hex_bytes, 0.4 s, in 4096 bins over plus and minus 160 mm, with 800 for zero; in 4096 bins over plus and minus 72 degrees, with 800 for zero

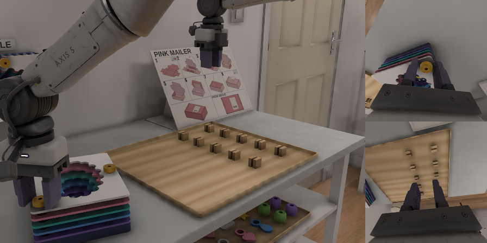R 87 155 1112, -1 100 0, 74 1 68, 30. L -242 303 549, 1 100 0, -99 1 17, 36. Base. Camera 400, 0 29 96, 100 0 0

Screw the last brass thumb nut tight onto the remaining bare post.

800800800800800800AED7FD7F68007FC7FF3F59D5800800800
